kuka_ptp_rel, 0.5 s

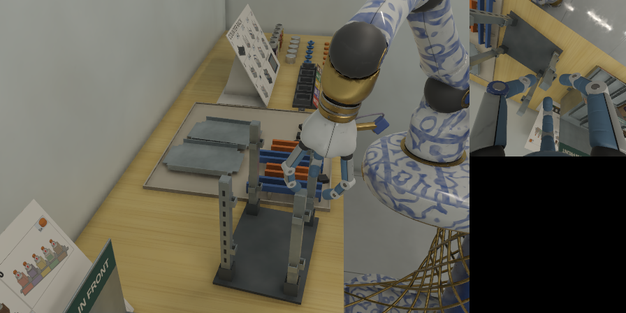R joints -42 33 30 71 -27 83 -17, 360 428 295, 15 -11 -98, 3 99 -11, 44, tips 0 -30 147, 26 15 146, -26 15 146. Torso joints 590. Base. Camera 367 1050 749, 17 -82 -55, -98 -20 0

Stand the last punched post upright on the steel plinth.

PTP_REL {A1 6.63, A2 0.14, A3 1.59, A4 -0.48, A5 7.62, A6 -2.12, A7 -3.49}
GRIP(43.9)
